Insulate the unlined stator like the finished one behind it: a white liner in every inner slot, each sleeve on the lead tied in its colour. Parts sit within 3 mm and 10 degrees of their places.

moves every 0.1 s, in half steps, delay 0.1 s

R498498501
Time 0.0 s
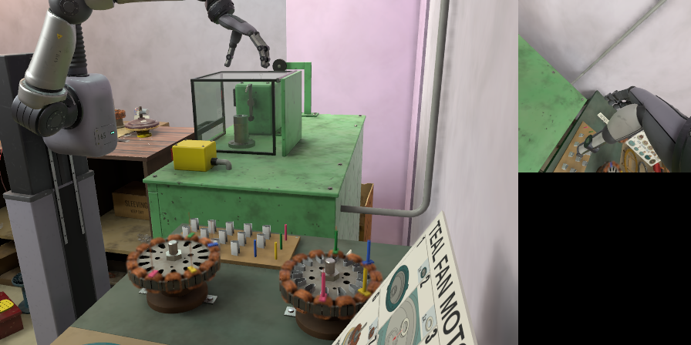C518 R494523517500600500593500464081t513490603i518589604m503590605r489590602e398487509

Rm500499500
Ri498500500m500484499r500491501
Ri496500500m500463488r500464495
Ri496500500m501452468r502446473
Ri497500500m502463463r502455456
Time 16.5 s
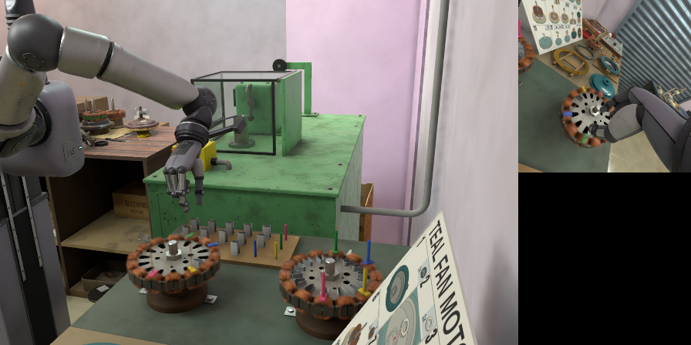C518 R468578439513598486457493410016t513520604i512559606m505537562r492534555e412506436

R480584605508482498500
R486598573508484498500
R491596543506488499500
R493586522504492498500
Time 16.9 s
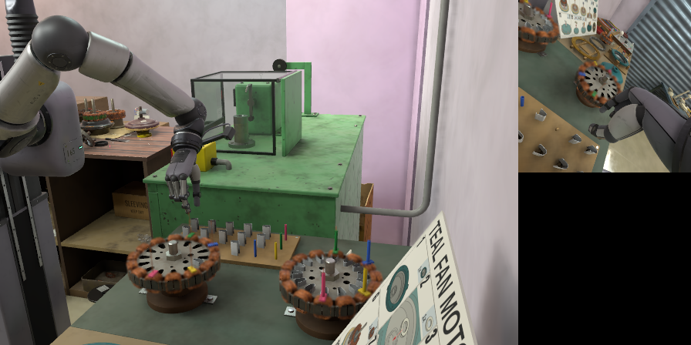C518 R464592459516598493469498405015t513520604i512558606m505537562r492534555e420510444

R497566511502494499500
R498544505
R499524503502498499500
R500512500
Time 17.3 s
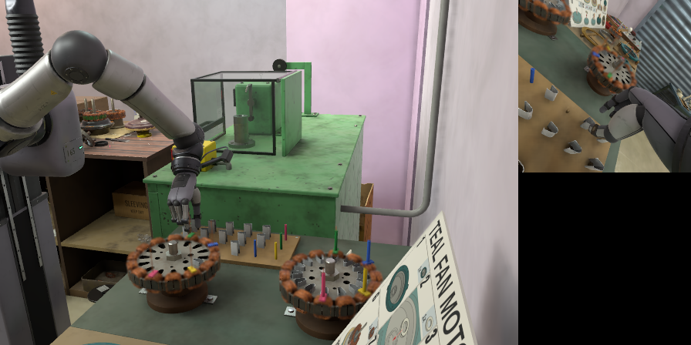C518 R464604461517598494472499404015t513520604i512558606m505537562r492534555e424514445

R500506500
hold
hold
hold
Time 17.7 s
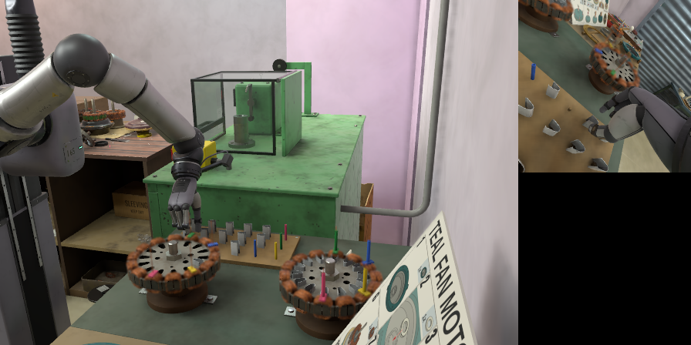C518 R464605461517598495472500404015t513520604i512558606m505537562r492534555e424514445

hold
R499510503t500504501i500494500
R500520504500502500500
R500522504t500504500i501494500
R499516503t500506500i501493500
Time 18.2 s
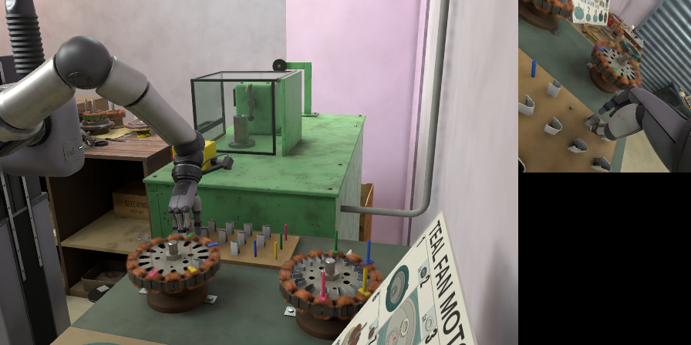C518 R464608461517598495471500404009t513523605i513553606m505537562r492534555e426516446

Rt500506500i501494500
Rt500505500i501494500
Rt500506500i501493500
Rt500503499i500497499
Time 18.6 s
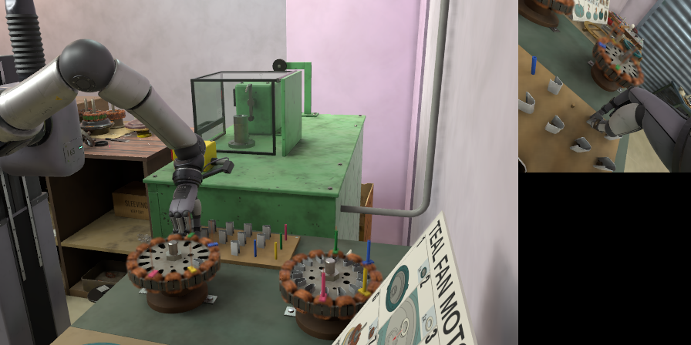C518 R464609461517598495471500404002t513528605i514548606m505537562r492534555e426517446

Rt500504498i500496498m500500499r500500499
R499496503m500500498r500500498
R499480503
R498458501m500500498r500500498
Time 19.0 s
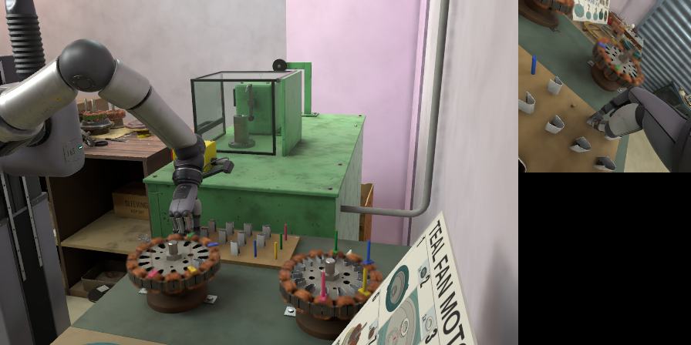C518 R464608461517598495471500404001t513528604i513547605m505537561r492534554e426517446

R499424494499496498500
R499394485497492495500
R502372461498488492500
R503366436497486490500
